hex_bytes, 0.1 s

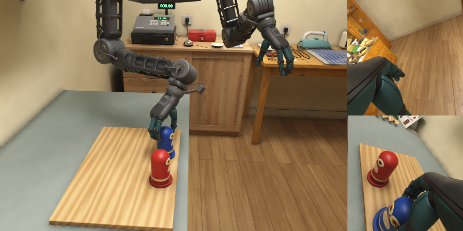R -25 500 813, 0 100 1, -71 1 -70, 54, tips 15 11 124, 24 80 125, 7 80 126, -10 42 56. L 350 301 948, 0 100 0, -52 0 85, 96, tips 15 12 123, 21 -106 124, 4 -106 125, -13 -107 122. Base. Camera 1405, 1 47 89, 100 -1 0

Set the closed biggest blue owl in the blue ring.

7FF80679F80080080055A7FF7C9801801838801800840801800800800800800800800800800000800800800800800800800800800800800800800800800
